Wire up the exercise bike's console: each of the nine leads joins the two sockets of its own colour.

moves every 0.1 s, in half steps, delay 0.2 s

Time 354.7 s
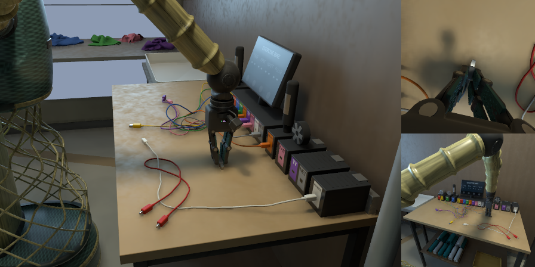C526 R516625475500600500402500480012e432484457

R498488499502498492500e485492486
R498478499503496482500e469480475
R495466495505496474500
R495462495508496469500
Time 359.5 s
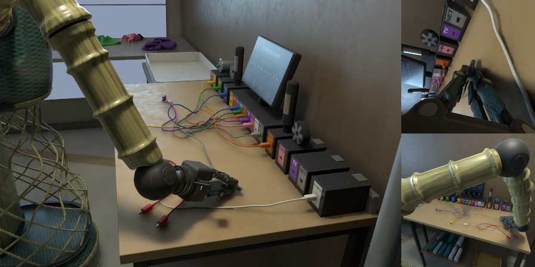C526 R517626439567542561469591472012e418501432

R499498504
hold
hold
R501496502500500500513
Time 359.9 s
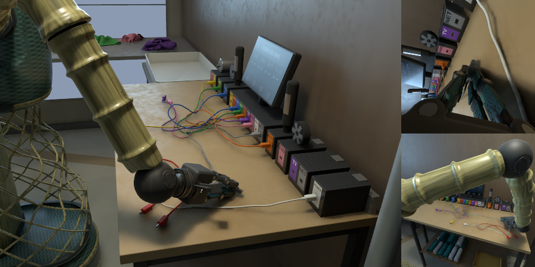C526 R517626439567542561469591472012e418500432

R501492496500500500515
R489486485
R477484476498500501504
R484486483491500510500
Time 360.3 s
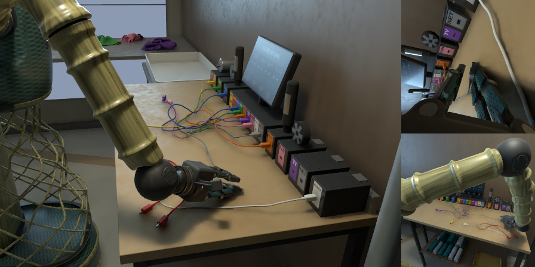C526 R517624438567542561469591472027e417499432

R498490493482500520504
R506494502476500527500e541442573
R505492505475500526500
R502488507475500526503
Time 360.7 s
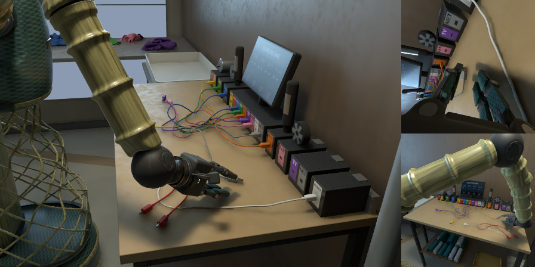C526 R515622436561557556458582462034e422490441

R502488509475500526506
R506490510475500526500
R506494508476500527503
R507494506476500527500e555486607
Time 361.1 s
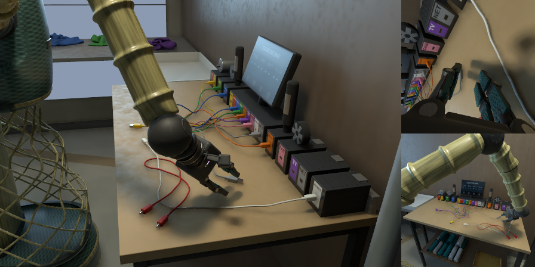C526 R515620437548576543444564448040e433481461

R506494508475500526503e554494611
R508494510475500526500e553502615
R507494512475500526503e553514615
R508496510476500527500e549524614
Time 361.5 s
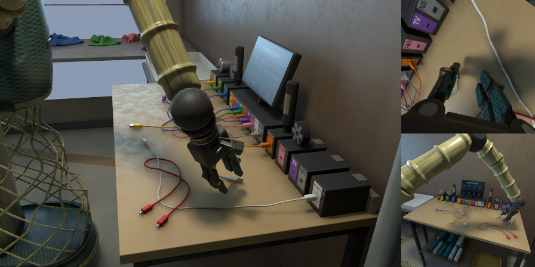C526 R517618438531591528433542439046e444479484

R508498510476500527503
R508498510475500526500e549550622
R509498513475500525504e548566624
R509498513480500522500e540570608
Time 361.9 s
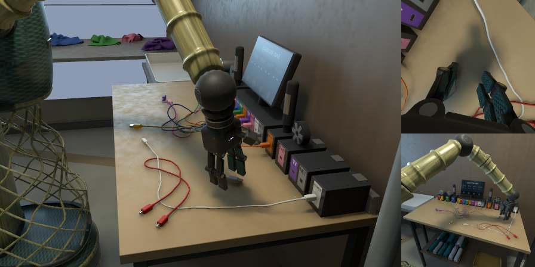C526 R519617439512599511427517434052e454487509

R506500510485500517500e528562582
Re515538545
R499502502497500503500
hold
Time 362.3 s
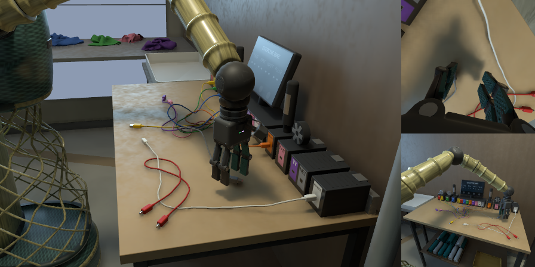C526 R520617441500600500426500433056e461499526

R499498502
hold
hold
hold
hold
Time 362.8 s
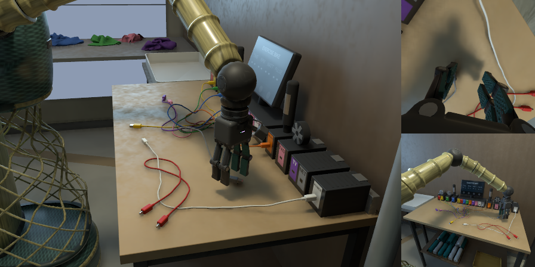C526 R520617441500600500426500433056e461499527

R499496502
R499494504
R498492508
R498494508
hold
R499498502
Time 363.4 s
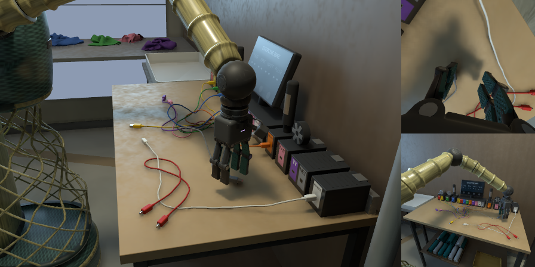C526 R520616442500600500426500433056e461499528

hold
hold
R498496508500488500500
R498492516500474500500
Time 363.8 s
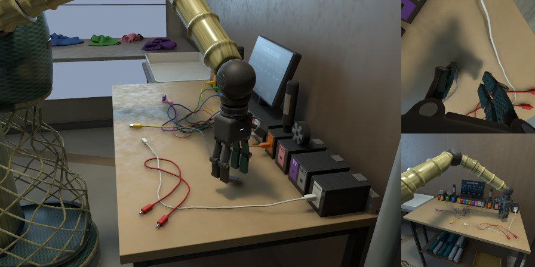C526 R520616442500600500426500433056e461499528

R501490529500456500500e488470505
R500490541500444500500
R498498539500454500500
R498506531500472500500
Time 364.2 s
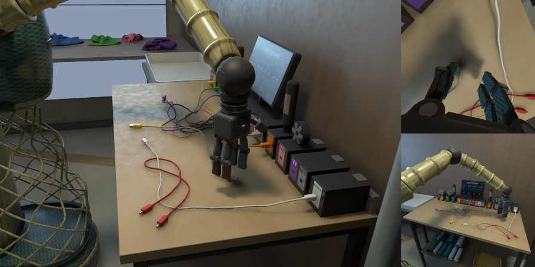C526 R520615446500600500444500417056e458493529

R499508518500486500500
R499506510
hold
hold
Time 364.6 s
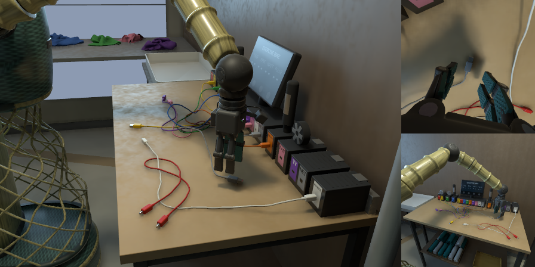C526 R520616452500600500461500408056e458492532

hold
R499512502500500500472
R499526502500500500470
R499540502e507518487
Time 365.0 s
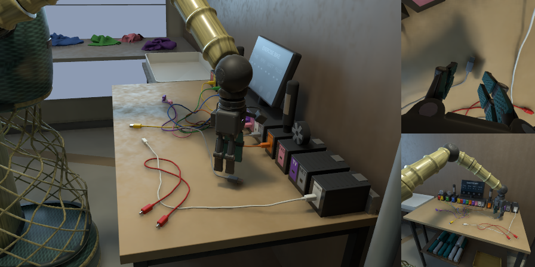C526 R520616452500600500461500408056e458493532

R498546501
R498538501
R499522502
R499508502
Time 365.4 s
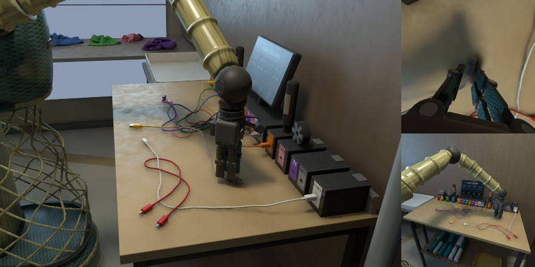C526 R520625453500600500461500408026e460497530

hold
hold
R499502502500500500474
hold
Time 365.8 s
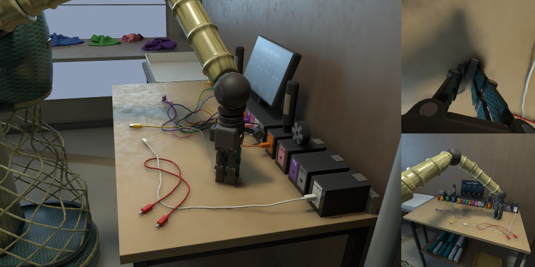C526 R520626453500600500461500408026e460498530

hold
R498502499
hold
hold
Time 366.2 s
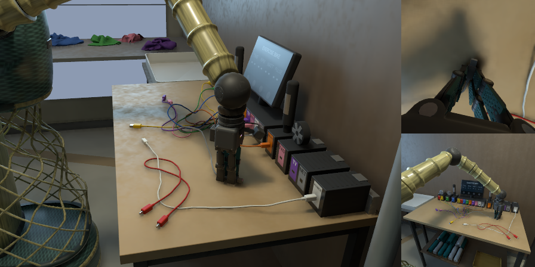C526 R520626453500600500461500408015e460498530

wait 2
R498486499
R501466498
R510434494500494500500e487466503
R521416489500486500500e485462494
R548428475500472500500e493482469
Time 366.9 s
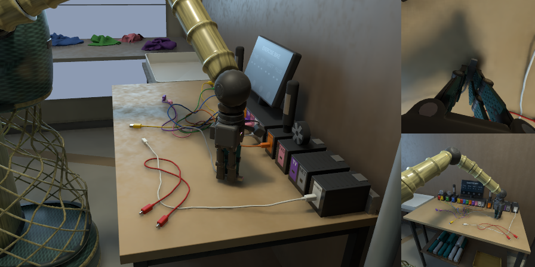C526 R520622452500600500462500408015e459494530

R573460459500456500500
R595488444500444500500
R602506440500440500500
R591518451501448498500e519578412
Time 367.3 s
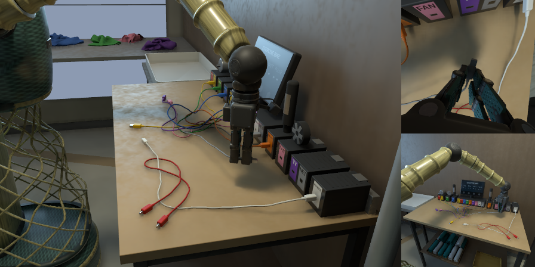C526 R532609446500600500486500401015e460497520

R573528467501460496500e513572427
R548540483499478496500e510560455
R528544497499492498500
R511532505
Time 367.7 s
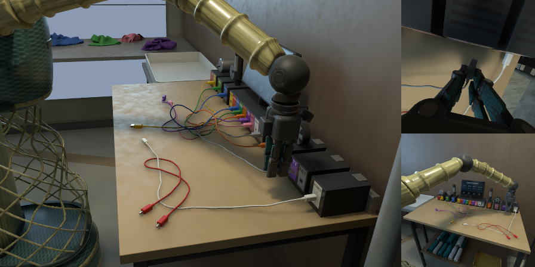C526 R551615436499600500522500402015e463513505

R503514505501500498500
hold
hold
hold
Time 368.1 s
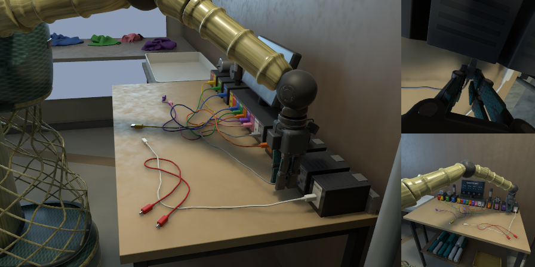C526 R552620436500600500522500403015e464517504

hold
hold
R500498500
hold
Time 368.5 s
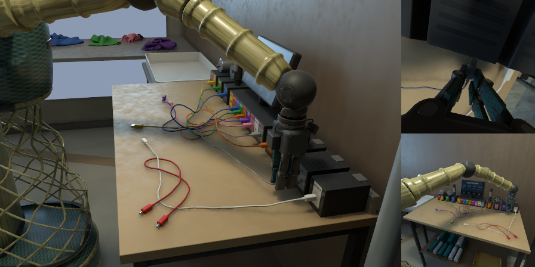C526 R552620436500600500522500403015e464517504

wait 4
R499498502
hold
hold
R501496502
R503494503
R506494502
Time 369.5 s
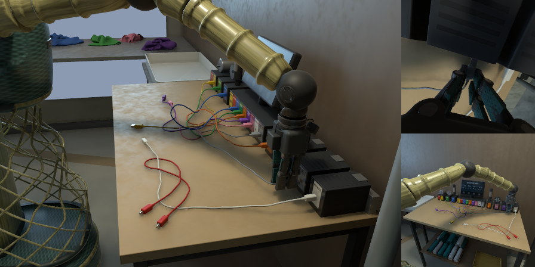C526 R553620436500600500522500403015e464517504

R508498502
R510500503
R511500505
R509498504
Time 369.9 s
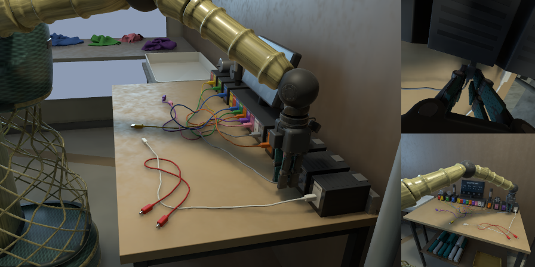C526 R554619436500600500522500403015e464519503

hold
hold
R512498503
R517498505
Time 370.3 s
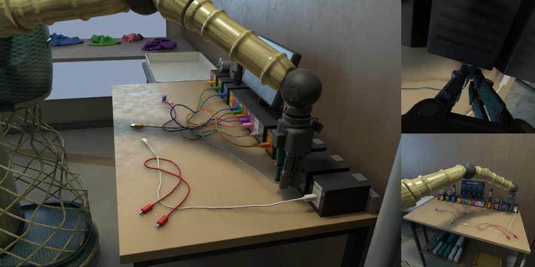C526 R555619437499600500522500403015e464520503

R521498506
R525500507
R523500506499500496500
hold
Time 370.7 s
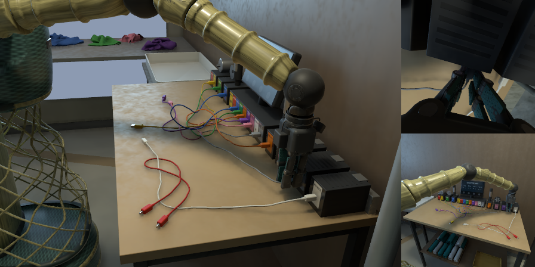C526 R557619437498600500523501403015e465523501

R506500502
R498500501
R496498501
hold
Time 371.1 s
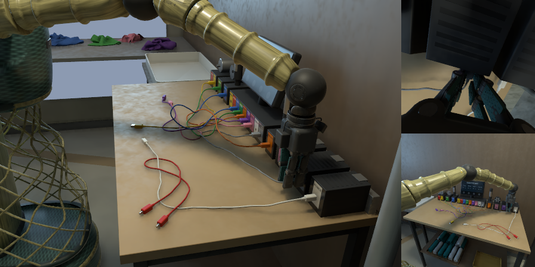C526 R557619437499600500523500403015e465521503

hold
R499498504500498500510
R497498503500498500509
R498498501500500500500
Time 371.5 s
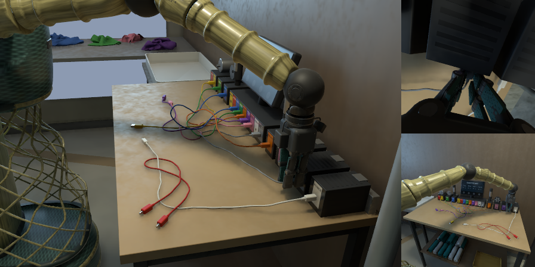C526 R557619437500600500522500403015e465521503

hold
R500496500
R498484501
R493466502
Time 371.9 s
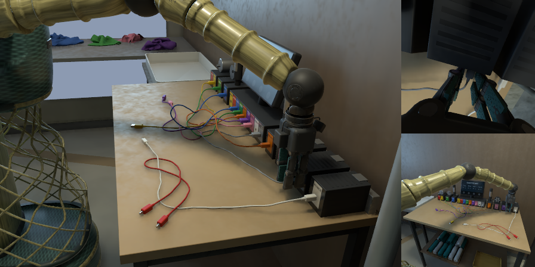C526 R557619437500600500523500403024e464521503

R476444506500496500500e488436513
R454432511500490500508
R424438522500482500500
R398454534499474502513
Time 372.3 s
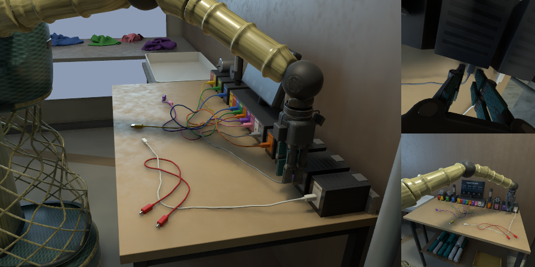C526 R553611438500600500525500403024e462508506

R389464546499468502500e457380555
R388472556499464502500e453390554
R394478567499460502503e458412574
R399484577499458502506e458424576
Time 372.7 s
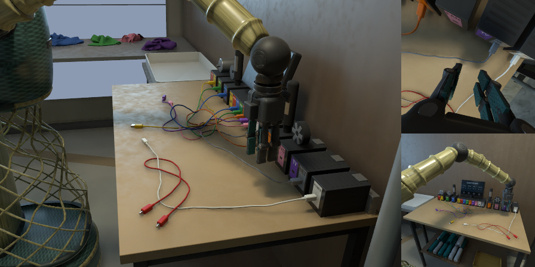C526 R532602445501600500543500410037e453483518

R404486583499456502500e450422559
R402486582499454504503e443420543
R402486582499454504500
R404488585499454502503e446440558
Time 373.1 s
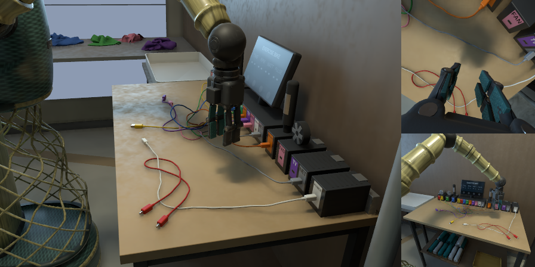C526 R511599462501600500569499428046e442465531

R405490587501454502500e446446558
R405490587501454502503e439442542
R404488583499454502500e433438526
R405488581499456502500e431440519
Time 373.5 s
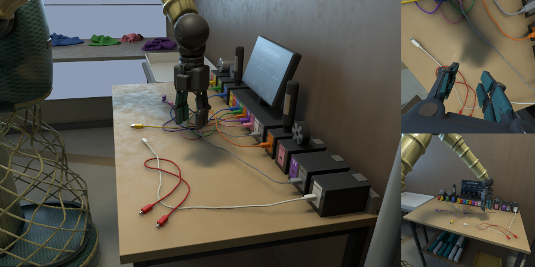C526 R490596480501600500589499455052e429451542

R413490579501458502500e434448516
R424492571501462502503e444462525
R443494551501474502500
R465496532501484502500
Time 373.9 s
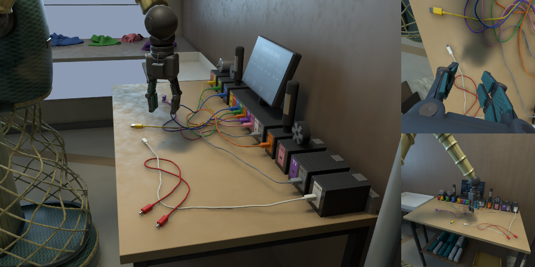C526 R471594497501600500599499486055e415440547

R486498515
hold
R500500500500500500500
R500500500
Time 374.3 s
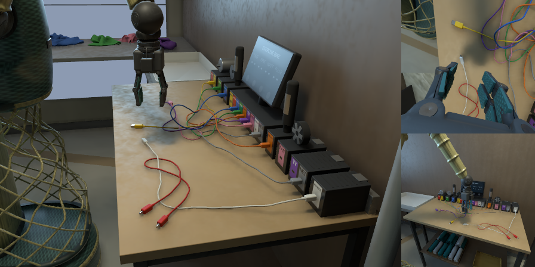C526 R464593503500600500600500496056e412438548

hold
hold
hold
hold
R502500501
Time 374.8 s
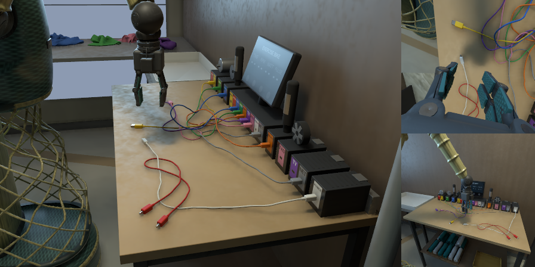C526 R464593503500600500600500496056e412438548

hold
hold
hold
hold
R499500502
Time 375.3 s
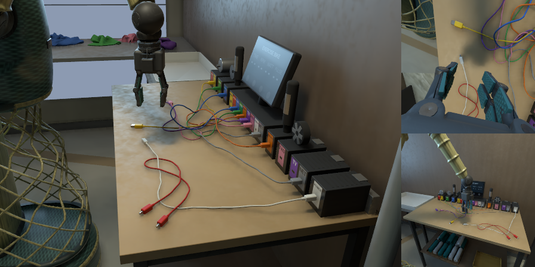C526 R465593503500600500600500496056e412438548

R503500505501500498500
R508502508501502496500
R512502511502504494500e500500500
R517502515503504490500e499500502
R520502518503506488500e498498499
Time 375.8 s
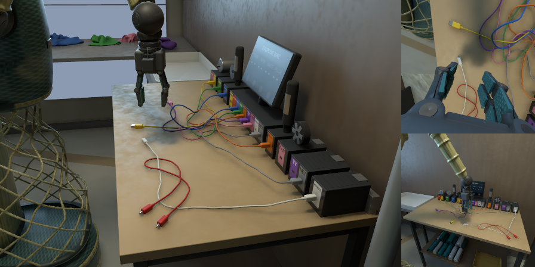C526 R466594504503600501600497495056e412438548

R524502519501508488500e497498497
R528500520502510486500e497498497
R530500520502512484500e497496497
R529500522503512482500e497496495
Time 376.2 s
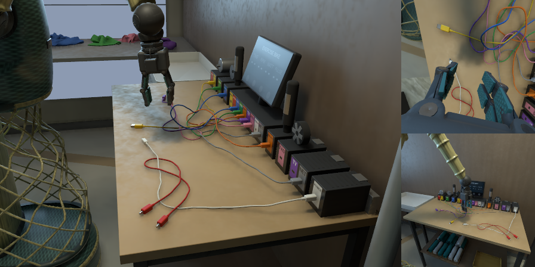C526 R473594509514599502598487488056e411438548

R532498521503514482500e495496495
R532498521501516482500e495496495
R528498518500518484500e495496495
R525496517500520484500e496494493
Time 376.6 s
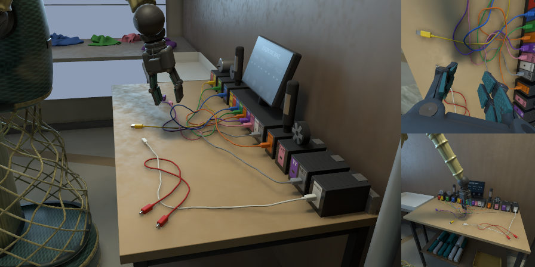C526 R479594513525597501595476478056e411437548

R523494514498522485500e494494492
R518496511497524487500e494494490
R512498511497524487500e494496492
R509498515496522491500e496496491
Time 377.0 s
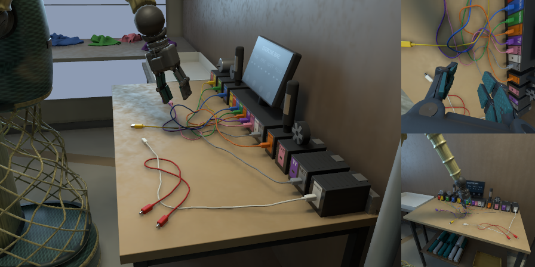C526 R484594516535594494587465464056e410437548

R509502523493516494500e500498492
R515506539490504497500e506502493
R516512556489492503500e512506495
R517514569490484506500e514508495
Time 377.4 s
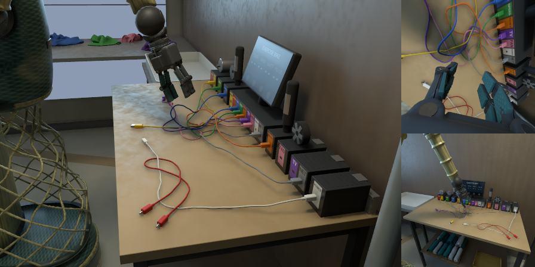C526 R486594521538591486580459457056e410436546

R514514574489478510500e516510494
R507512576491476512500e515510491
R502512579495476513500e515508491
R496512580496476515500e515510489
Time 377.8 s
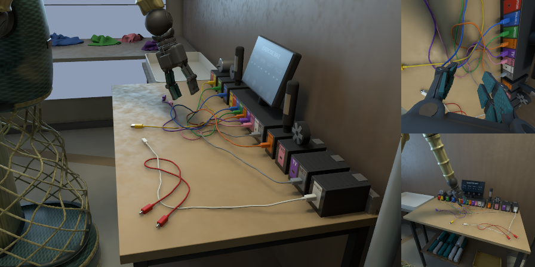C526 R489598538534593483589463474056e413438545

R492508580496476515500e515508489
R485506581497476518500e514508487
R482504578501476519500e514508487
R476504576503476519500e514508487
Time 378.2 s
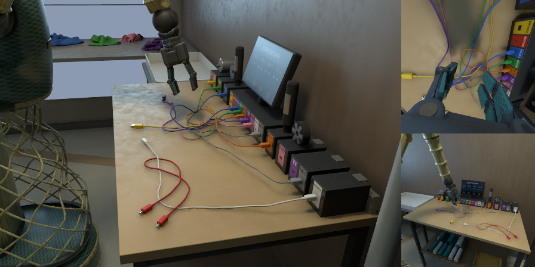C526 R488599553526595485595472490056e416440544

R475500574504478517500e514508487
R474498570504478517500e511508488
R475496566506480516500e511508488
R476494562506482516500e511506488
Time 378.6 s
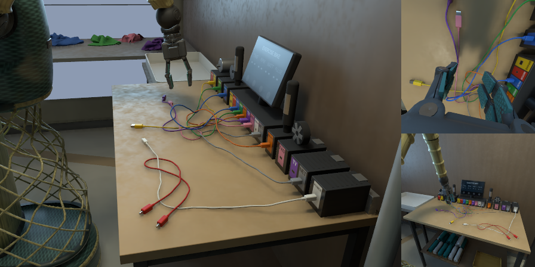C526 R483600569515598490599485506056e418442543

R475494556507482514500e511506490
R477494548507484512500e509506490
R479494540507488512500e506506491
R483494535506490510500e506504491
